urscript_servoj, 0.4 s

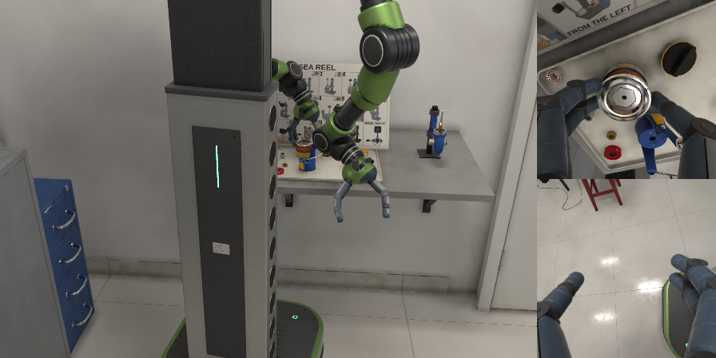R joints -46 -41 83 -15 -103 -61, -73 -352 829, -67 -21 -71, -15 98 -14, 100, tips 0 -59 145, 12 58 147, -12 58 147. L joints -38 13 53 45 -57 91, 389 -106 811, 0 0 -100, -26 -97 0, 51, tips 0 34 145, 12 -34 146, -12 -34 146. Torso joints 824. Base. Camera -1352 -449 1567, 86 23 -45, 26 -97 0
servoj([-0.8034, -0.7194, 1.4437, -0.2546, -1.8026, -1.0725]) # right
rq_move(53) # right
set_thumb([0.000, -0.059, 0.145]) # right
set_index([0.012, 0.058, 0.147]) # right
set_middle([-0.012, 0.058, 0.147]) # right
servoj([-0.6673, 0.2196, 0.9320, 0.7824, -0.9971, 1.5851]) # left
rq_move(152) # left
set_thumb([0.000, 0.034, 0.145]) # left
set_index([0.012, -0.034, 0.146]) # left
set_middle([-0.012, -0.034, 0.146]) # left
set_torso([0.824])
set_base([0.000, 0.000, 0.0000])

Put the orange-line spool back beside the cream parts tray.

servoj([-0.8052, -0.7196, 1.4441, -0.2530, -1.8031, -1.0714]) # right
set_index([0.012, 0.058, 0.146]) # right
set_middle([-0.012, 0.058, 0.146]) # right
servoj([-0.6691, 0.2229, 0.9221, 0.7847, -0.9921, 1.5812]) # left
rq_move(142) # left
set_thumb([0.000, 0.037, 0.145]) # left
set_index([0.012, -0.036, 0.146]) # left
set_middle([-0.012, -0.037, 0.146]) # left
